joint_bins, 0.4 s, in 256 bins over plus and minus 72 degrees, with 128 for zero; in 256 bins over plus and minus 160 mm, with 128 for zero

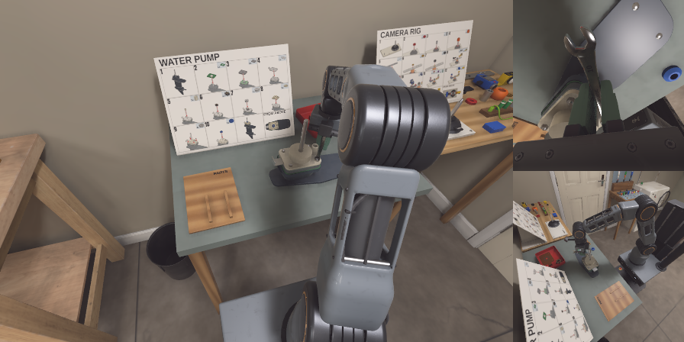R joints 22 23 93 1 66 -165, 492 -176 103, -3 2 -100, -61 -79 0, 10. Torso joints 424. Base. Head -14 49. Camera 15 148 590, 64 -16 -75, -25 -97 0

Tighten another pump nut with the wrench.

129 134 121 131 138 126 0 128 128 128 128 128 128
